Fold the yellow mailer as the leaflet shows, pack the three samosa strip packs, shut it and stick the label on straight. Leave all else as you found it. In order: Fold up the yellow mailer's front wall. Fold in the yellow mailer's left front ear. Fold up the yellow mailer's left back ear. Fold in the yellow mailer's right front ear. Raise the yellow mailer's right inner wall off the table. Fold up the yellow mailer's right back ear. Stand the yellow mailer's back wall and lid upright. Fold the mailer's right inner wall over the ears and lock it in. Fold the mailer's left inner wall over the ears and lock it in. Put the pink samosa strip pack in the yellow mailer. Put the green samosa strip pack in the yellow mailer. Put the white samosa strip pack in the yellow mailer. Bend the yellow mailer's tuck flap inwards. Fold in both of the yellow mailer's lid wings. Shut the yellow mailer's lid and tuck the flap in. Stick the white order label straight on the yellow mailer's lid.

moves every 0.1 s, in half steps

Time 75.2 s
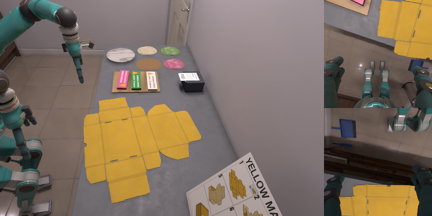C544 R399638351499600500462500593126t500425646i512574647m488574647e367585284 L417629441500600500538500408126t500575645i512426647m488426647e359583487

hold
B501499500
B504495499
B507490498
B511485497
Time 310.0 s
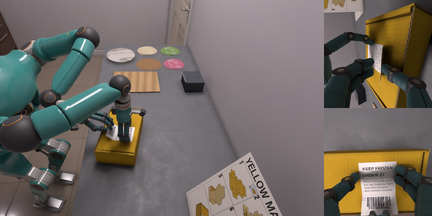C544 R477658380505600499495499400078t500450646i512544647m488546647e421601328 L458654380584554495446584504012t500513644i512485647m488485647e431593449

R492496497500504500500t500489499i500511500m500528497 L501498503t500497498
R491494499t500502500m500508498
R492496502t500507501m500492501 L502502501t500501501
R492500502m500488502 L502502501t500502501
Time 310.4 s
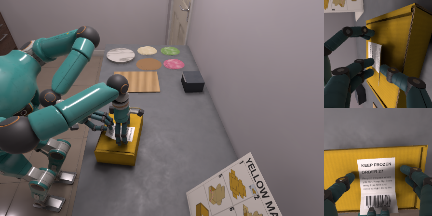C544 R475658379505600499494499400093t500446645i512550647m488561645e420600326 L458654381584554495446584504010t500512643i512485647m488485647e431593449

R490500501 Lt500503502
R490500501 Lt500504502
R492500502m500497500
R494506501
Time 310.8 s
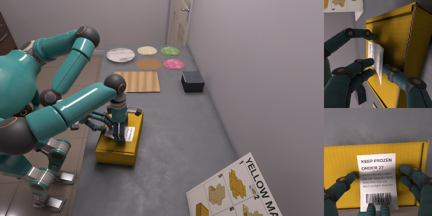C544 R473658380505600499494500400087t500447645i512550647m488552647e420600325 L459654381584554495446584504014t500516645i512485647m488485647e431593449

R497512501m500499500
R498514499
R498516499
L494500501
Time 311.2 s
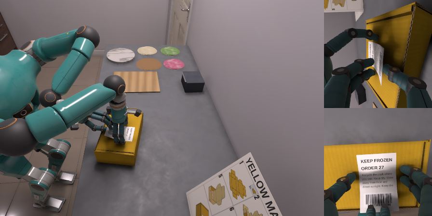C544 R473659380505600499494500400087t500448645i512551647m488551646e420601325 L458654381584554495446584504015t500516645i512485647m488485647e431593449

L487498501
L481494499
L477492502
L477494502
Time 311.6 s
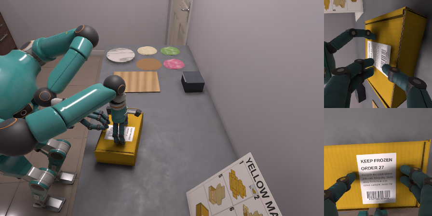C544 R473659380505600499494500400087t500448645i512551647m488551646e420601325 L454652381584554495446584504015t500516645i512485647m488485647e430591448

L480494501
Rm500499501
Ri500501500 L497500501
hold
Rt500501501 L501500498
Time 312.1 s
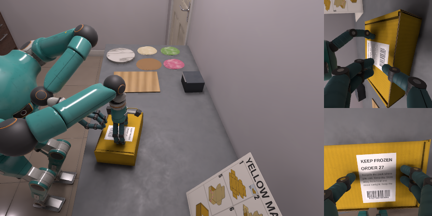C544 R473659380505600499494500400087t500448645i512551647m488551646e420601325 L451652381584554495446584503015t500516645i512485647m488485647e429591448

L500498500t500504500i500496500m500496500
R499506497 L490492501t500513500i500487500m500487500
R500496500502500501500 L478486504499498502500t500520500i500480500m500480500
R510486514509500501500 L472482524496494507500t500525500i500475500m500474500
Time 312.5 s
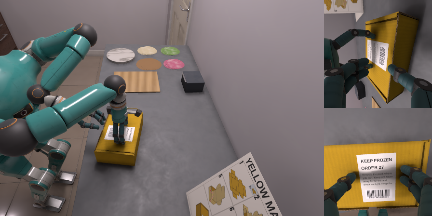C544 R473658380505600501494501400086t500448646i512551647m488551647e420601325 L448650382583555495445583502044t500531646i512471647m488471647e429589447

R522480529519500501500 L473478552492490512500t500527500i500473500m500473500e498478549
R530484542525500502500t500500499 L484480578488486518500t500524500i500475500m500475500e501480582
R533488544525498502500 L494484595483482525500i500483499
R526500534519498501500 L501488604482478527500
